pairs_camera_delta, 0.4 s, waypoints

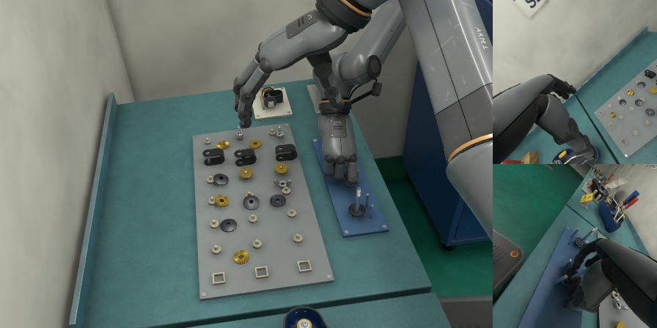R 203 28 1062, 6 75 65, -4 66 -75, 16, tips 18 23 108, 26 67 109, 6 45 68, -13 41 60. L 59 -82 665, 9 74 66, 100 -6 -7, 96, tips 17 13 122, 29 -106 123, 6 -107 125, -18 -107 121. Camera 753, -8 -74 -66

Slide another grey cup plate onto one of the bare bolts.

R: position x=+0 y=+0 z=+0 grip=+4 thumb thumb_x=+0 thumb_y=-3 thumb_z=+0 index index_x=+0 index_y=+3 index_z=+0 middle middle_x=+0 middle_y=+0 middle_z=+0 ring ring_x=+0 ring_y=+0 ring_z=+0 | L: position x=+0 y=+0 z=+0
